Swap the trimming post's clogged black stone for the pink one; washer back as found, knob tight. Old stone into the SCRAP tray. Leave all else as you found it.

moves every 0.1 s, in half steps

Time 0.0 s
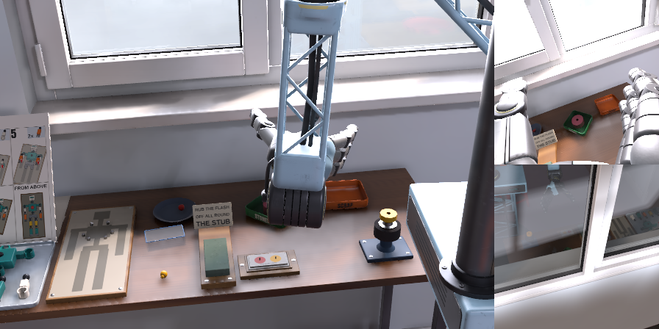C530 R518634513510506599594532489152t500408676i530590678m500590678r470590678e530516441

hold
Ri500503499r500503499
Ri500513494r500513494
Ri500520490r500520490
Ri500528482r500528482
Ri500522485r500522485
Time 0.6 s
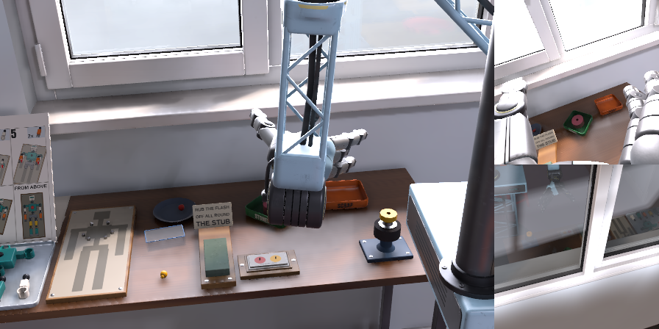C530 R518634513510506599594532489152t500407676i530613666m500590678r470613666e530516441

Ri500515489r500515489
Ri500508494r500508494
hold
hold
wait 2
Re493500501
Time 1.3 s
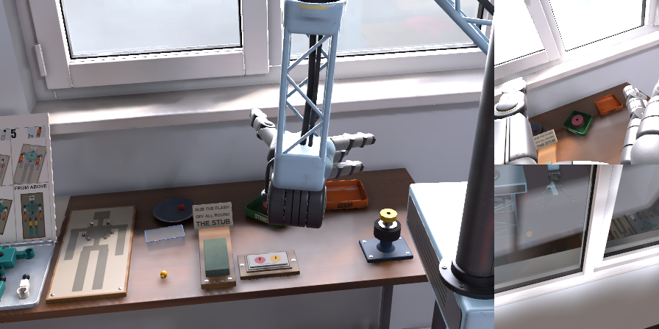C530 R518634513510506599594532489152t500407676i530623658m500590678r470623658e530516441

Re486500502
R500502500e483498502
Re483500502
Re480498502
Re479496503
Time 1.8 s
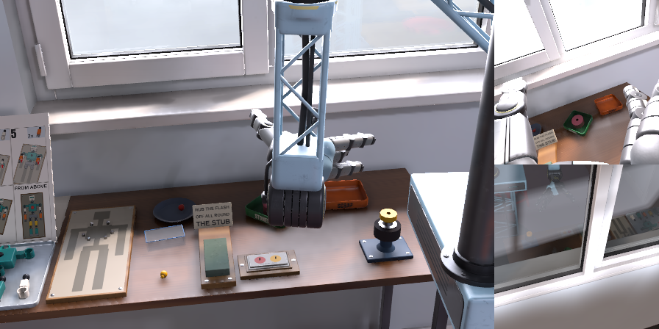C530 R518634513510506599594532489152t500407676i530623658m500590678r470623658e526515441

Re476498503
Re473498503
Re471498504
Re471498504
R503502500e471498504
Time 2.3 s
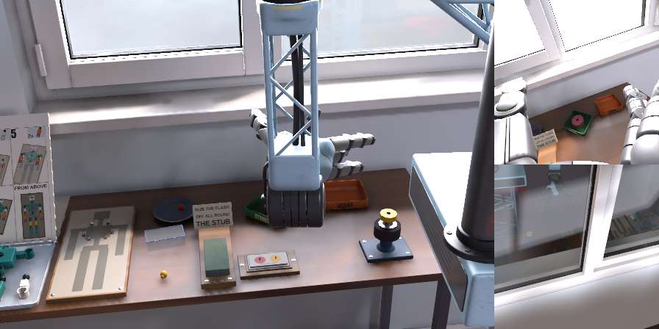C530 R518634513510506599594532489152t500407676i530623658m500590678r470623658e518515442

Re471498504
Re471498504
Re473498503
Re473498503
Re474498504
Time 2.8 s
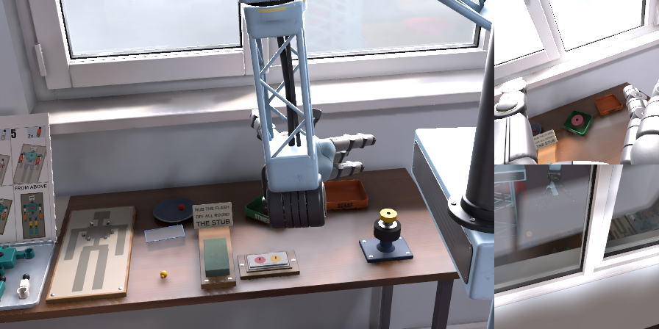C530 R518634513510506599594532489152t500407676i530623658m500590678r470623658e511515443

Re476498503
Re479500503
Re479498503
Re479498503
Re479498503
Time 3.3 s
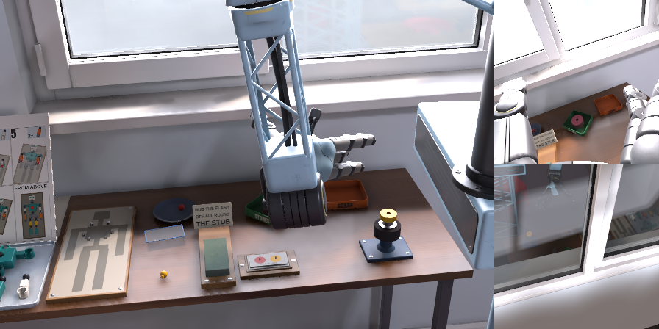C530 R518634513510506599594532489152t500407676i530623658m500590678r470623658e504515444

R501500499e481500503
Re483500502
Re483498502
R500498500e484498503
Re484500503
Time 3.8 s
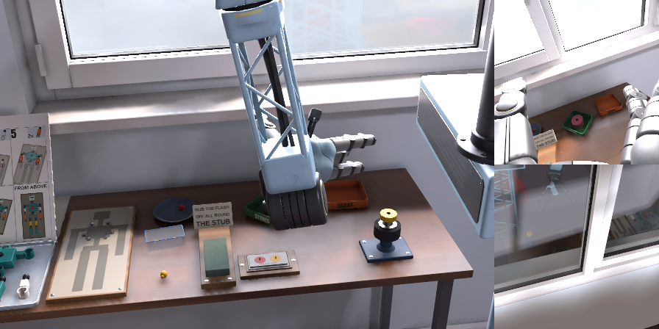C530 R518634513510506599594532489152t500407676i530623658m500590678r470623658e499515444

Re486500502
Re486498502
Re487498504
Re491498502
Re493498501
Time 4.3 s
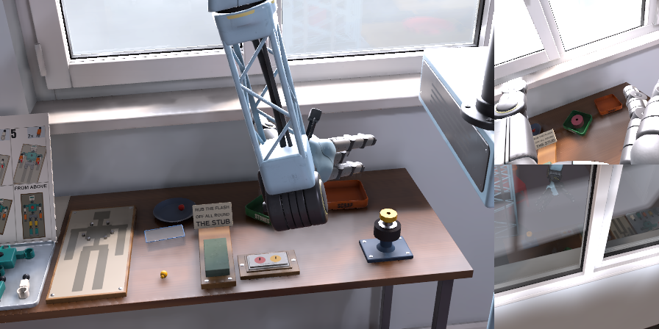C530 R518634513510506599594532489152t500407676i530623658m500590678r470623658e496516445

Re494496500
R501496499e496496501
Re496498501
hold
hold
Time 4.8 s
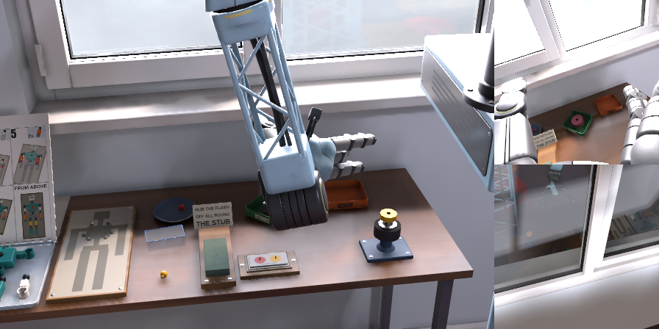C530 R518634513510506599594532489152t500407676i530623658m500590678r470623658e495515445

R501500501
hold
hold
hold
R506502500494506500500t500503500m500497500
R511506501489512499500t500507500m500493500
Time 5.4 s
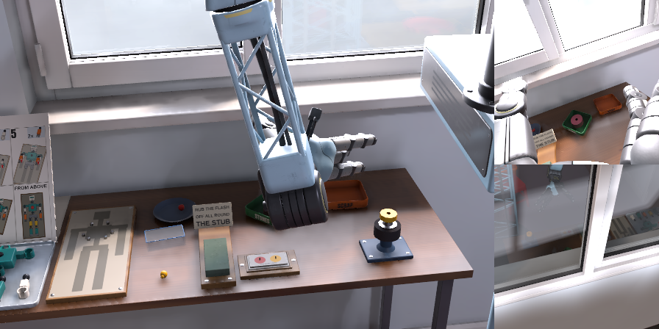C530 R518634513511508599594531487152t500408676i530623658m500590678r470623658e495515446

R515510502484518501500t500510500m500490500
R517512504482520500500t500511500m500490500
R520512504479524500500t500510499m500490499
R521512505479524503500t500508499m500490499
R520514504478524506500t500507500m500489500
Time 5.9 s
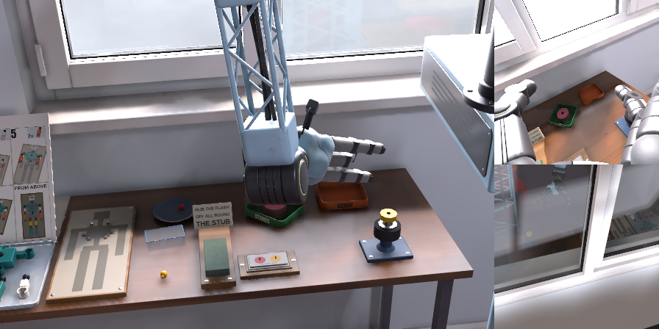C530 R523638514529524593589528465127t500423676i530623658m500573678r470623658e499506457

R521514505478524506500t500506500m500489500
R521514505478524506500t500507500m500489500
R522512507478526506500t500507500m500489500
R521512505480526507500t500508500m500489500
R521514505480526510500t500508499m500488500
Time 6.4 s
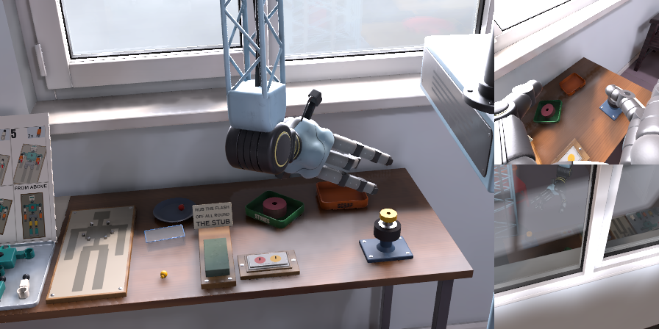C530 R529642515546540579578524443104t500431676i530623658m500559678r470623658e507499472

R521514505481526512500t500509500m500488500
R522514507481524512500t500509500m500488500
R522514507482524513500t500509500m500488500
R522514507482526513500t500509500m500495500
R522514507482526516500t500509500m500495500
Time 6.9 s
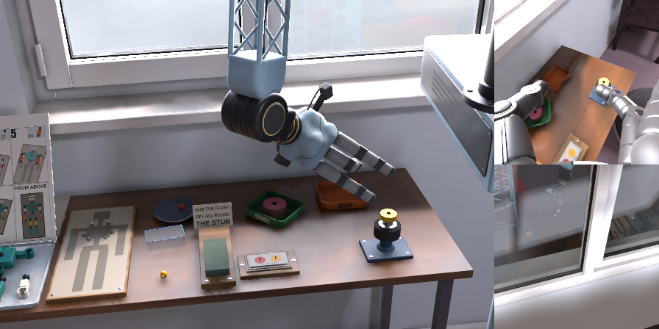C530 R535646516556557560561521423076t500442676i530623658m500541678r470623658e516493487

R524514508482526516500t500509500m500497500
R525512507485526516500t500510500
R525514507486528518500t500511500
R524514506486528518500t500503499i500501499m500493499r500501499
R525514507488526519500t500511498i500498501m500480495r500498501
